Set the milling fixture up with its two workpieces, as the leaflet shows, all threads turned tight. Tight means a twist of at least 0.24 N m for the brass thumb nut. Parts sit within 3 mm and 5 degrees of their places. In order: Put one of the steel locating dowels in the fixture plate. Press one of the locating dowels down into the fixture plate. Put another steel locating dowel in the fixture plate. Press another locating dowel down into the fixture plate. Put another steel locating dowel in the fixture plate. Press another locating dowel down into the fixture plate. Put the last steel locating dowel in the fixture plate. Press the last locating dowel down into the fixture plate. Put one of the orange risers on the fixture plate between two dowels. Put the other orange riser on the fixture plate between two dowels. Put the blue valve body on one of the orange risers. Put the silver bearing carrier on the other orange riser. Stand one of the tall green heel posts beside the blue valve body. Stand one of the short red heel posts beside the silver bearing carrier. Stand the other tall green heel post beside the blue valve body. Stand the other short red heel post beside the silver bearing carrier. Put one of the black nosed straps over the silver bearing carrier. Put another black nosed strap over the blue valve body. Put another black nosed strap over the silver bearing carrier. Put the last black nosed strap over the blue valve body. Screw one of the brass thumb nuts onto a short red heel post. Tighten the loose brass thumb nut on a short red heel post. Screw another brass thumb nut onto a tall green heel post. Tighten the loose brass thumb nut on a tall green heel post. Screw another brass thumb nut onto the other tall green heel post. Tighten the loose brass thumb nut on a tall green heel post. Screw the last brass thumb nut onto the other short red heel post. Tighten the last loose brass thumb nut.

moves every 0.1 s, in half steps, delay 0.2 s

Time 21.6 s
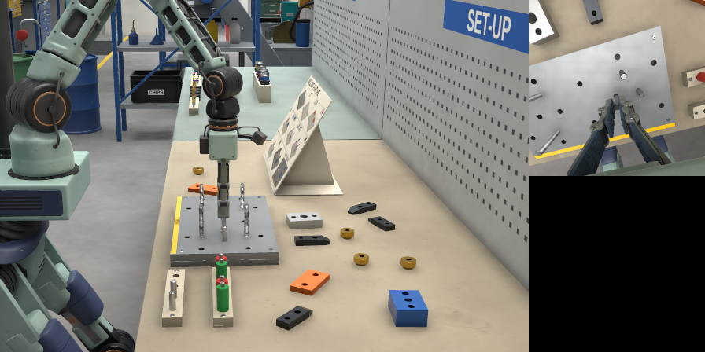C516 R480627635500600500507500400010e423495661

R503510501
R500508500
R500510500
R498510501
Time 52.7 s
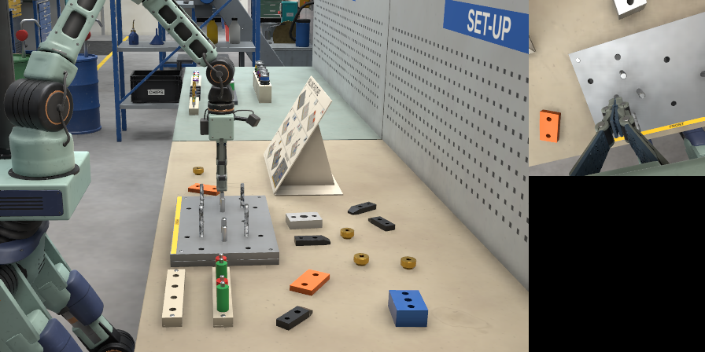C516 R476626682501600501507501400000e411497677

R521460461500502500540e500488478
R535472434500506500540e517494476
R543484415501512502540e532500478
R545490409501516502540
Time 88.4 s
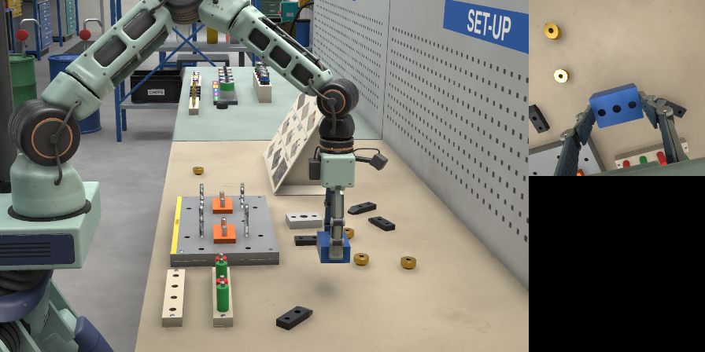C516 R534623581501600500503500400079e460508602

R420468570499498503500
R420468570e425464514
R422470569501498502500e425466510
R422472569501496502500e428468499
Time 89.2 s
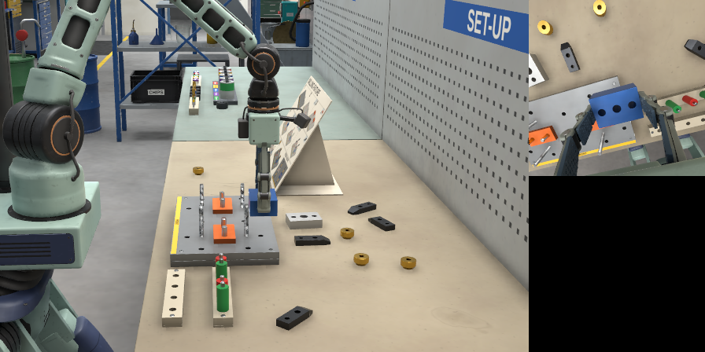C516 R499611612501600500506500400079e427490606

R437512557501498502500
R458532538
R477548520
R492554506
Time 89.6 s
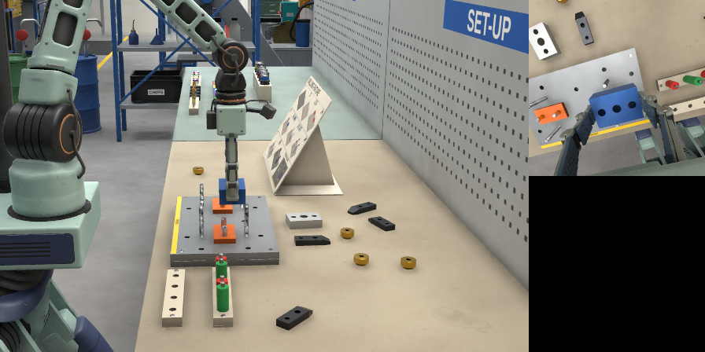C516 R483611626501600500507500400079e416487605

R500548500
R500528500
hold
R499498498
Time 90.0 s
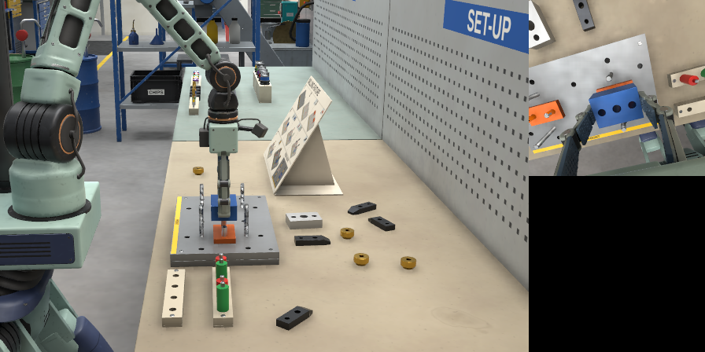C516 R480621629500600500507500400079e420490611

hold
hold
R500500500
R500504500
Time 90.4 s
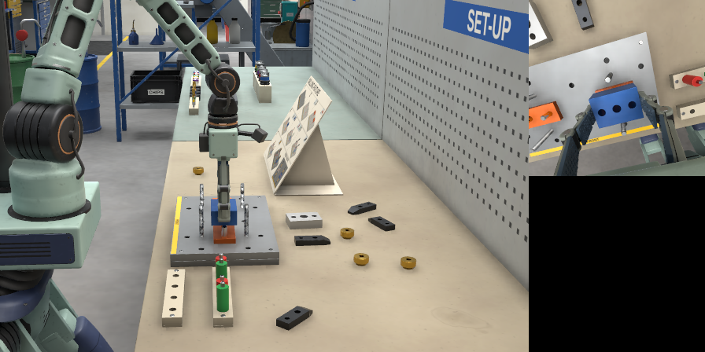C516 R480624629500600500507500400079e420491612

R500508500
R500508500e499506512
R500508500
R500508500
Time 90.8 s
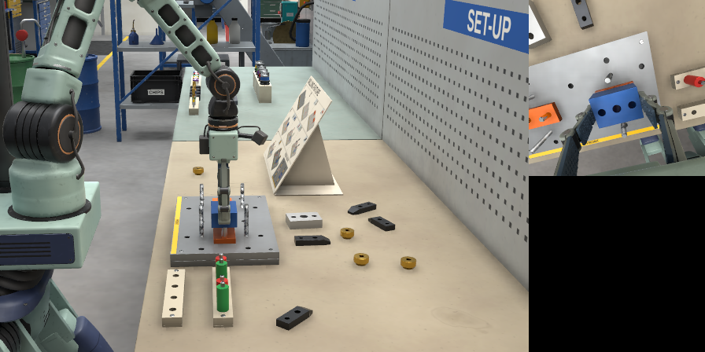C516 R480626629500600500507500400079e421491612

R499508498
R500508500
R500510500
R500510500
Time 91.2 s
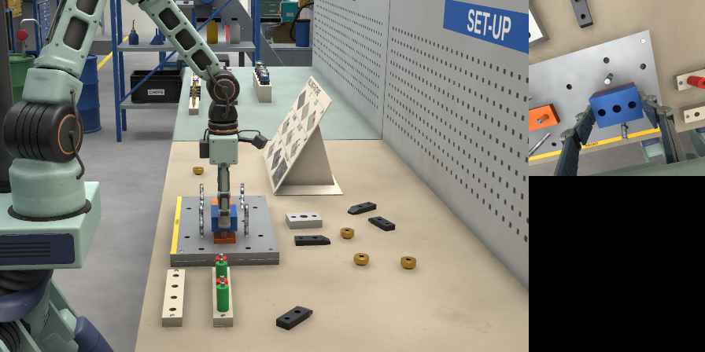C516 R480628629501600501508501400079e422493614

R500508500
R500508500
R499508498
R499506498
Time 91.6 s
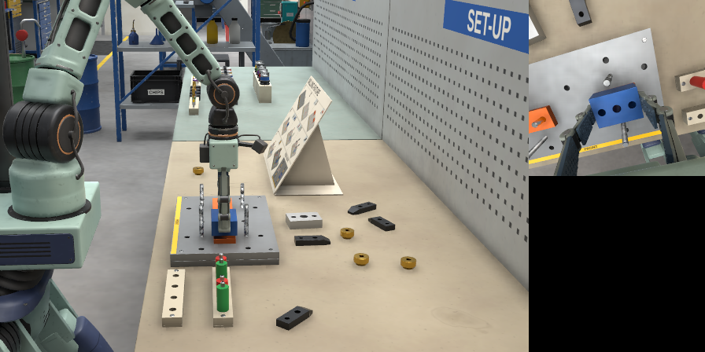C516 R480630629501600500507500400079e423494616

R499504498
hold
hold
R500498500
hold
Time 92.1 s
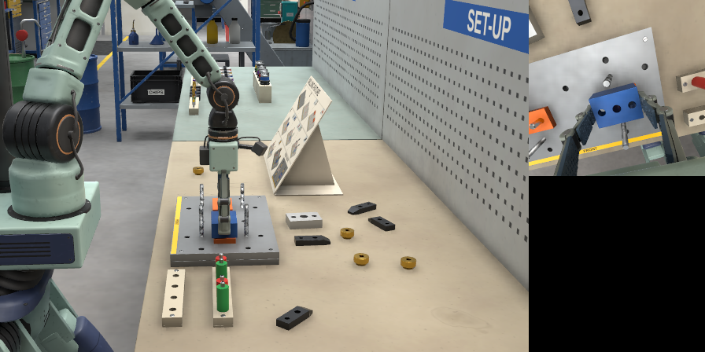C516 R480631629501600500508500400079e424494616

hold
hold
R500500500500500500517
hold
hold
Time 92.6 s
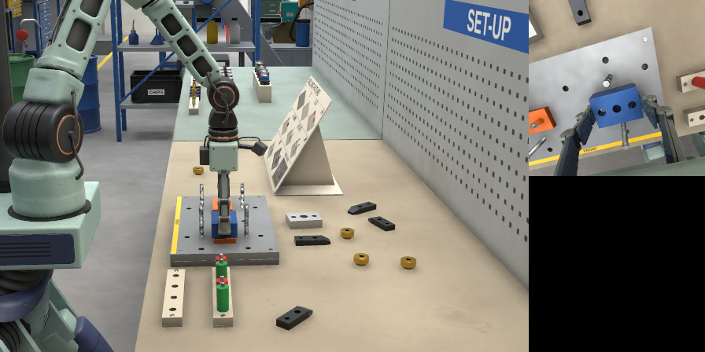C516 R480631629501600500507500400079e424494616

hold
hold
hold
R500474500
R499448498500500500506
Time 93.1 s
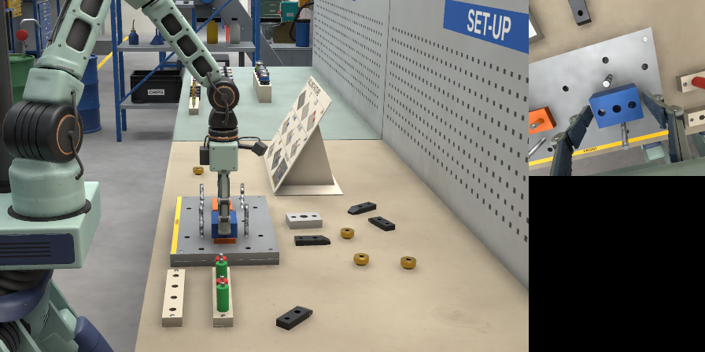C516 R480631629501600500507500400096e424494616

R499432498
R504430503500502500500
R519444515500506500500
R531460527498514501500
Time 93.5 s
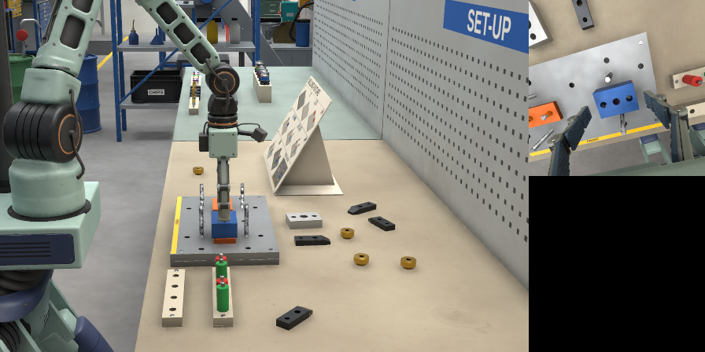C516 R480622629501600501507500400102e419490611

R539480534498524501500
R542492535500532500500
R543498533500536500500e514528547
R541500534500536500500e513530545
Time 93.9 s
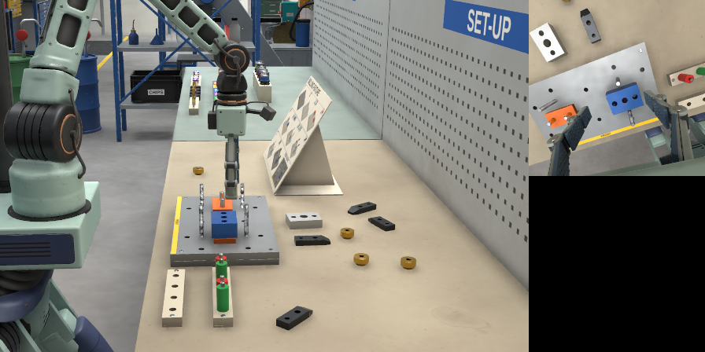C516 R486612634501600500497500400102e418490611

R539500534502536499500e515530540
R540500532502536499500e517530536
R540502532502536499500
R539506534500538500500
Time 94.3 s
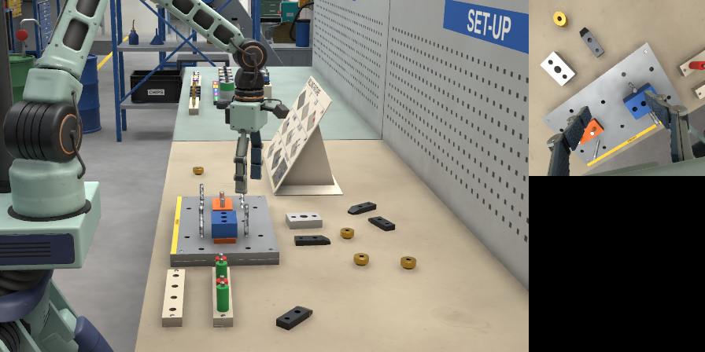C516 R494612641500600500470500405102e422497621

R538510533499538498500
R538514533501536497500
R537518531502536499500
R536520529502536499500
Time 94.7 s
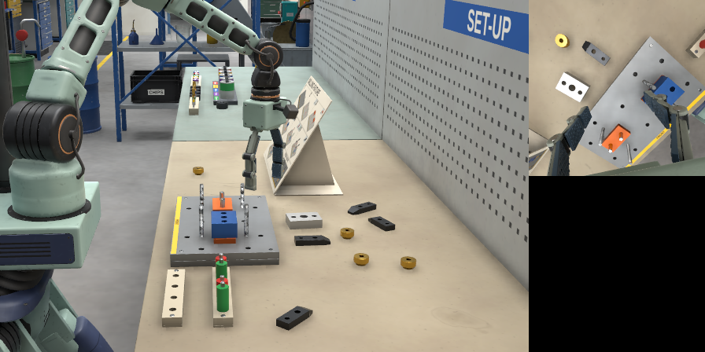C516 R503613648500600499444500417102e426505629

R534524528502534499500
R534526528502536499500
R534528528502536499500
R534528528500536500500
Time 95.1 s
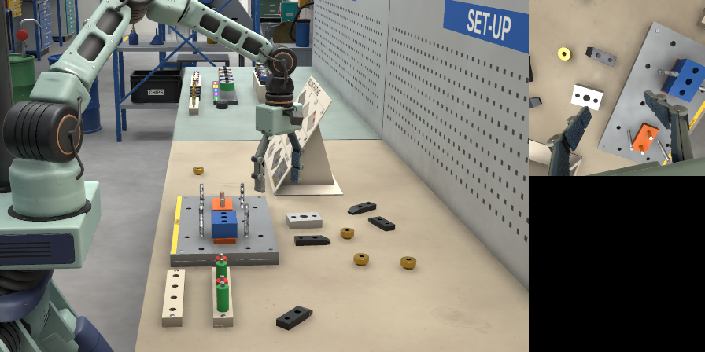C516 R511618655500600500424500435102e432513635

R533526526500536500500
R534528528501536497500
R534530528501536497500
R534532528502534499500
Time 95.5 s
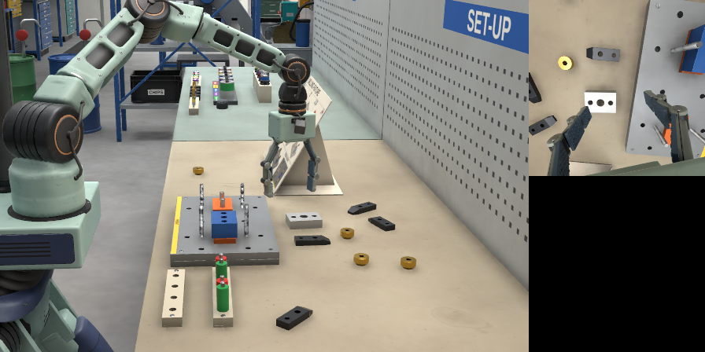C516 R518624661500600500409500459102e439524639

R529540524502524499500e526550512
R522542518502514499500
R512526510
R504508503502502499500
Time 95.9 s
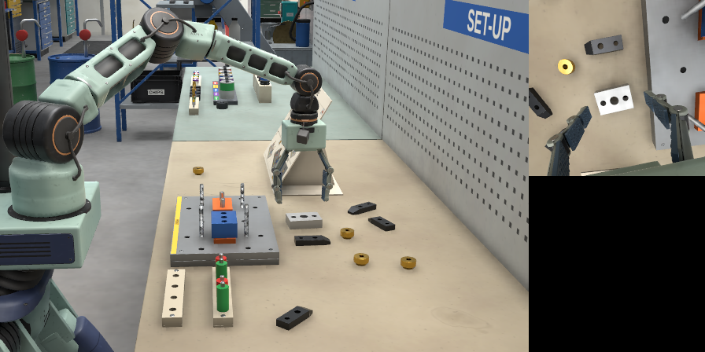C516 R525631667500600500402500482102e445535642

hold
hold
R500500500
hold
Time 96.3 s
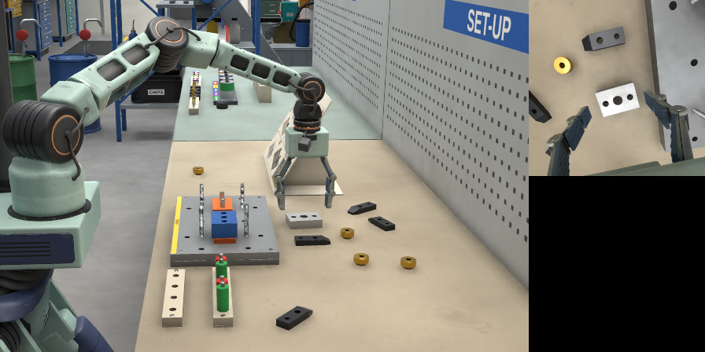C516 R527635668500600500401500485102e447538643

R500510500
R498530501500498500500
R498542501500496500500
R500538500
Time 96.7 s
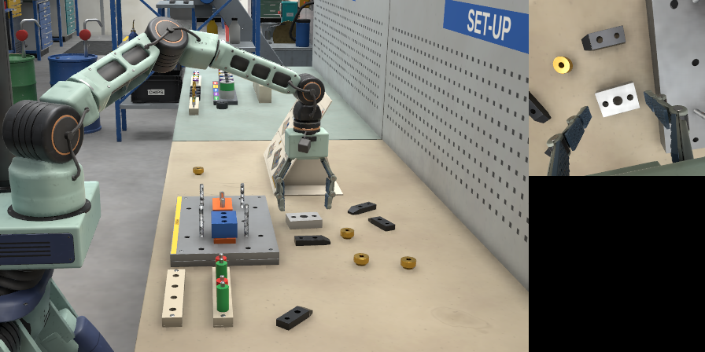C516 R527636668500600501401500485102e447538643

R500526500
R501512502
hold
hold
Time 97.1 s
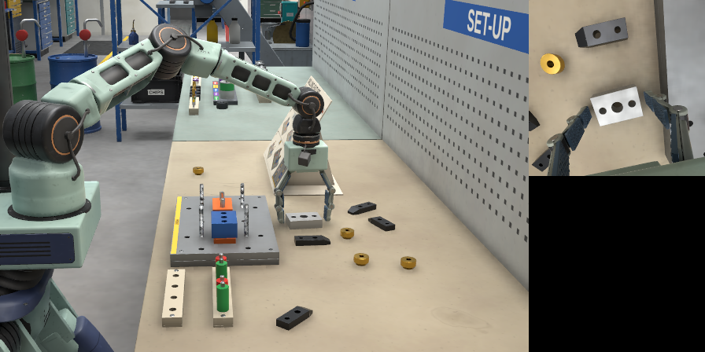C516 R526644668500600501401500483102e448542643

R499500498500500500466
hold
R500500500
hold
hold
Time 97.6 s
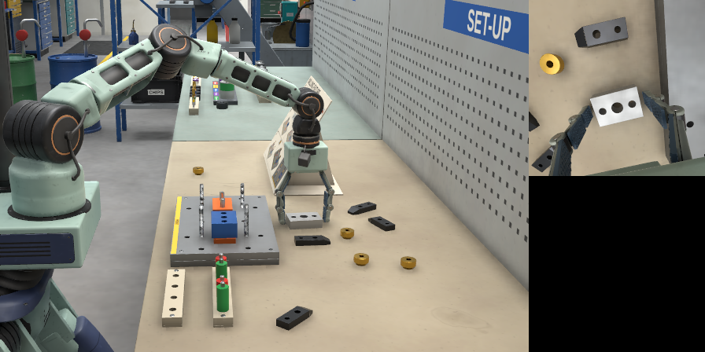C516 R526644668500600501401500483093e448542643

hold
hold
hold
R498472501500498500500
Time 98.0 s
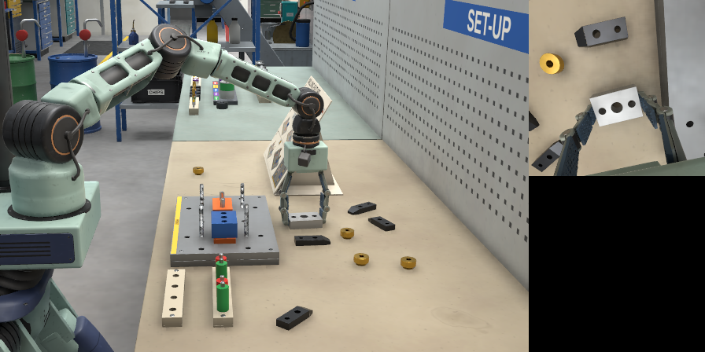C516 R526644668500600501401500483079e448542643

R496446500500492500500
R487436502500480500500
R479442503500470500500e477464498
R472450507500464500500
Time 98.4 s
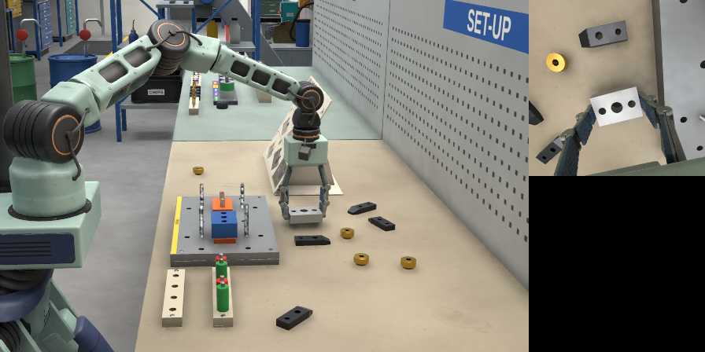C516 R526638668500600501402501481079e447538643

R469458504498462501500
R467462505498462501500
R465464506500464500500
R463466507500464500500
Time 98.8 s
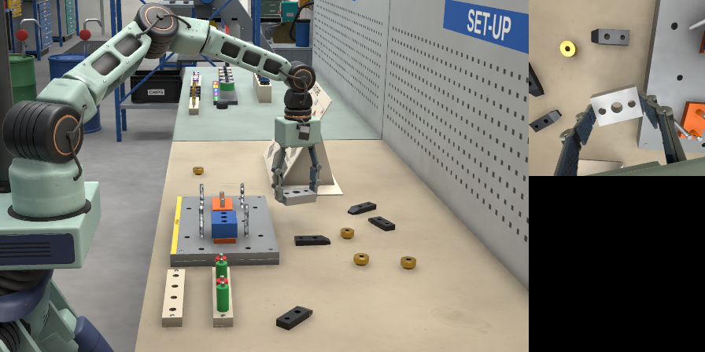C516 R521627669501600501410501456079e441530642

R464466504500462500500
R462468505500462500500
R461468506500462500500
R457474508498462501500
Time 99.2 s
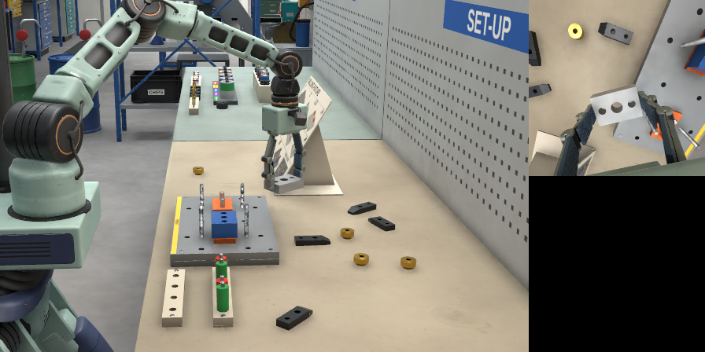C516 R513620670501600501426501433079e434521640

R455484508499464503500
R453492508501464502500e470478492
R452496506500464500500e468478493
R450498507500464500500
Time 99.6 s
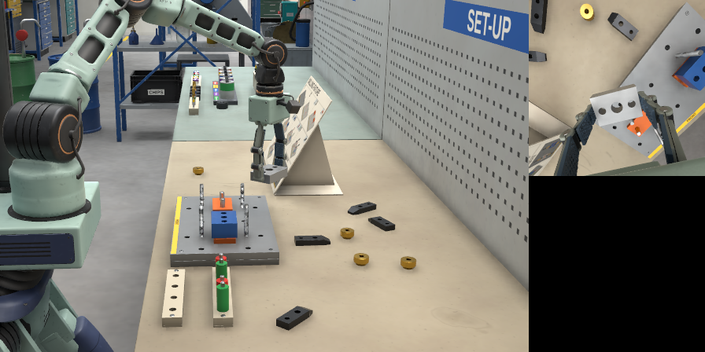C516 R504615672500600501448501414079e428514637

R451498508500462500500
R453500508498462501500
R451500508498464501500
R449500509500464500500
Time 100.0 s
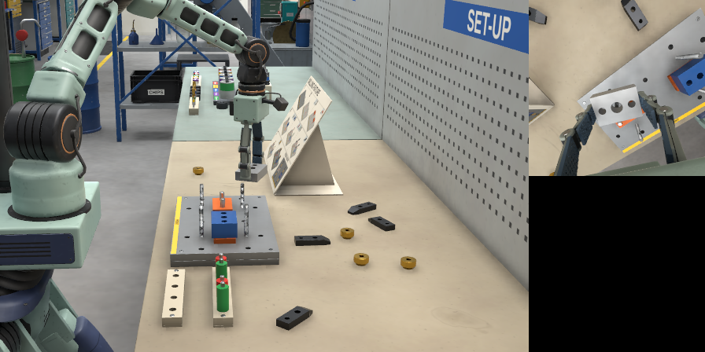C516 R493614674501600502474502403079e421508635

R448504507500466500500
R453518508500476500500
R459534507501486502500
R475546503
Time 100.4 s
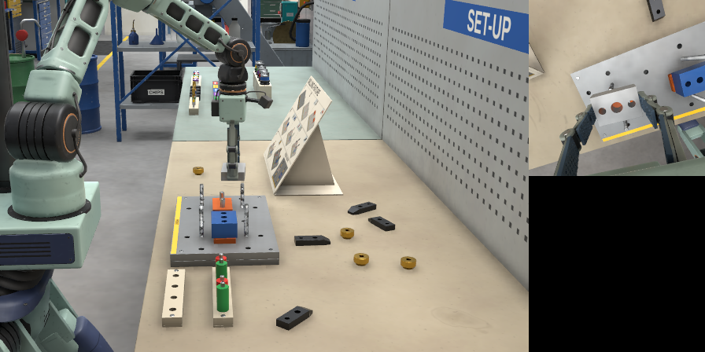C516 R482615675501600501502501400079e416504632

R493548499500498500500e502520521
R500530500
hold
hold
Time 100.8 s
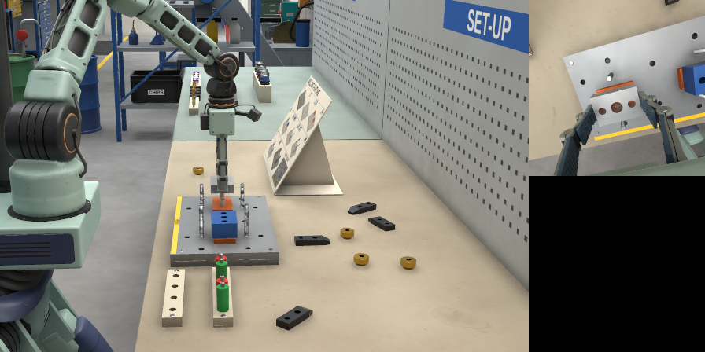C516 R476625676500600501508501400079e415506634

hold
R500500500
R499502498
R499504498
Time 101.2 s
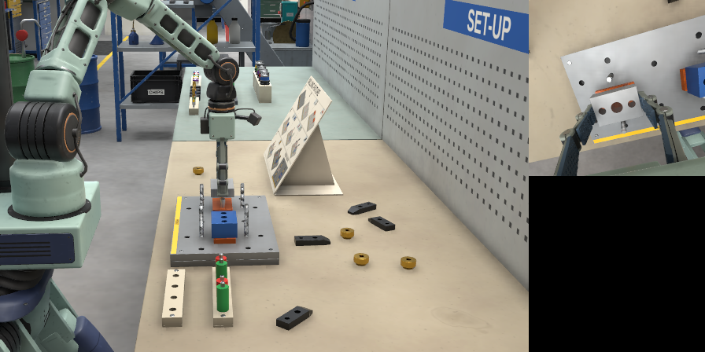C516 R476626676500600501508501400079e415507635

R500506500
R500508500
R500510500
R500510500
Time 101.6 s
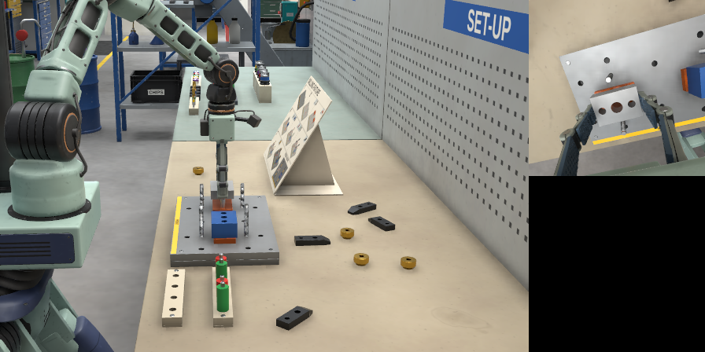C516 R476627676500600501508501400079e415507635

R499510498
R499510498
R499510498
R499510498
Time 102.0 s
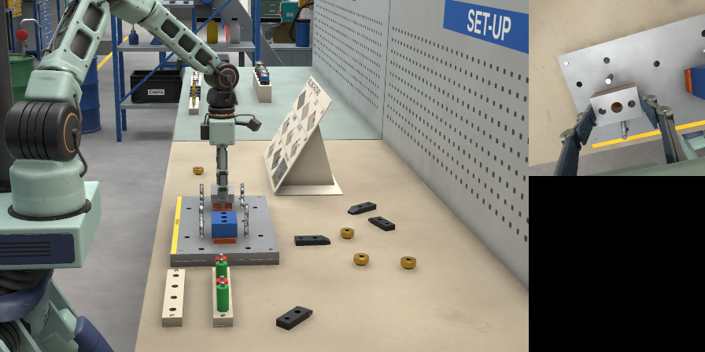C516 R476630676500600501509501400079e416508636

R499510498
R499510498
R499510498
R499508498
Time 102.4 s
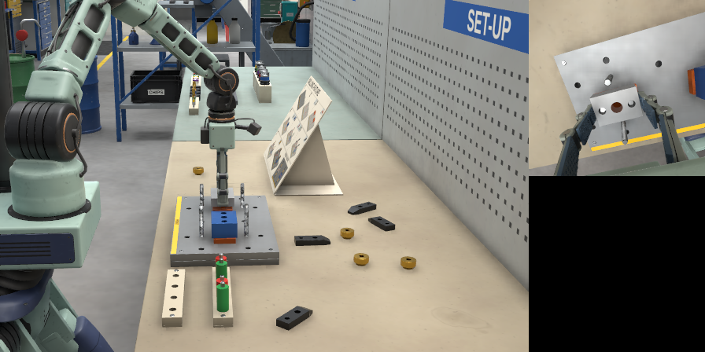C516 R476632676500600501508501400079e417509637

R499504498
hold
hold
R500498500
hold
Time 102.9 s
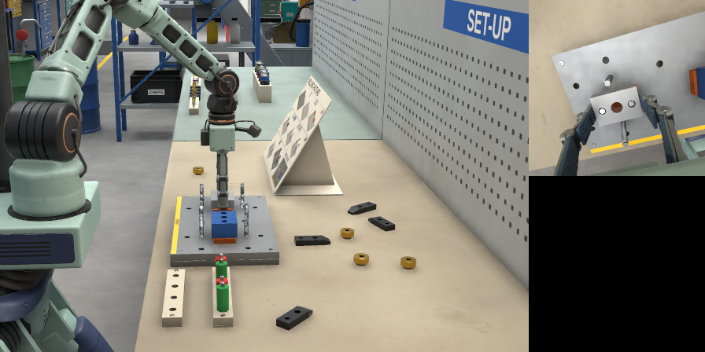C516 R476633676500600501508501400079e417510637

hold
hold
R500500500500500500517
hold
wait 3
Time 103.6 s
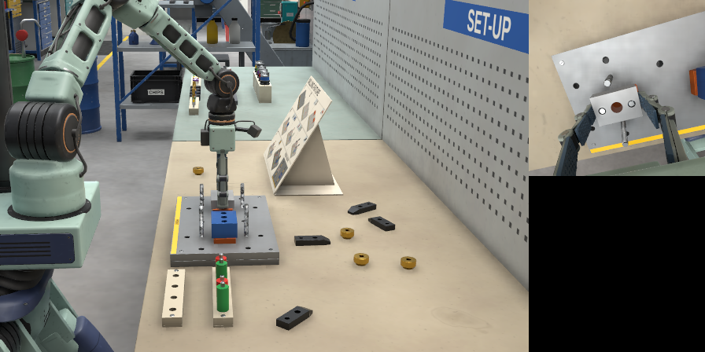C516 R476633676500600501509501400087e417510637

hold
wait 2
R500476500
R499450498500502500460
R499432498500502500460
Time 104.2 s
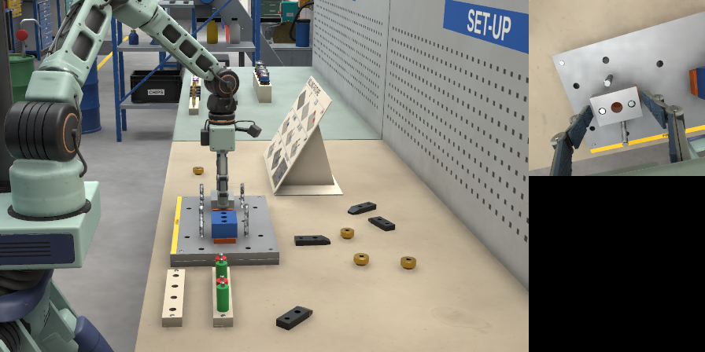C516 R476633676500600501508501400096e417510637

R501434493500500500460
R502446472500496500460
R502460444498494501467
R503472419498488501500e494460452
